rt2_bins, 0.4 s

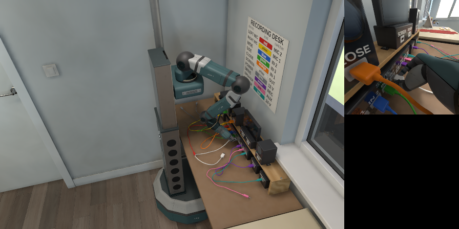R 300 -184 47, 64 6 -76, 9 -100 0, 3, tips 14 35 124, 16 60 125, 7 45 63. Base. Camera -246 -1338 1219, 11 79 -60, 97 -21 -9

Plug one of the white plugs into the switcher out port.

0 128 128 128 128 128 128 255 129 128 127 128 128 128 128 128 128 128 128 128
